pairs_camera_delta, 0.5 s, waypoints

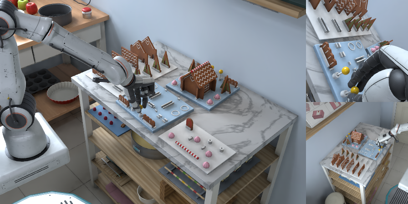R -55 18 1556, 18 81 56, 34 -58 74, 11, tips 21 49 176, 34 80 178, 9 83 177, -15 61 80, -31 59 72. Base. Camera 1031, 1 -79 -61

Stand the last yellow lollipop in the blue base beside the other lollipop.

position x=+0 y=+0 z=+0 grip=+5 thumb thumb_x=+0 thumb_y=-3 thumb_z=+0 index index_x=+0 index_y=+3 index_z=+0 middle middle_x=+0 middle_y=+3 middle_z=+0 ring ring_x=+0 ring_y=+1 ring_z=+0 little little_x=+1 little_y=+0 little_z=+0
